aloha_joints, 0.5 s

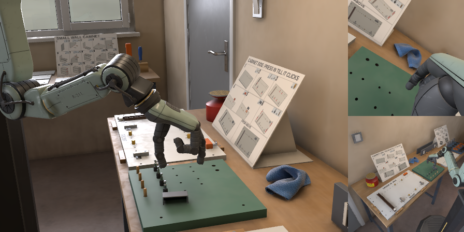R joints -6 -1 112 20 -78 -30, 531 133 79, 2 2 -100, 79 61 3, 49, tips 19 9 149, 19 102 150, 8 52 90, -13 48 80. Torso joints 733. Base. Camera 1021 -616 457, -54 79 -28, 83 55 -4
[-0.102, -0.017, 1.953, 0.353, -1.353, -0.531, 0.42, 0.019, 0.009, 0.149, 0.019, 0.102, 0.150, 0.008, 0.052, 0.090, -0.013, 0.048, 0.080, 0.733, 0.000, 0.000, 0.000]

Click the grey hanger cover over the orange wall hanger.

[0.069, 0.026, 1.877, 0.426, -1.382, -0.684, 0.43, 0.019, 0.009, 0.149, 0.019, 0.102, 0.150, 0.008, 0.052, 0.089, -0.013, 0.048, 0.080, 0.733, 0.000, 0.000, 0.000]
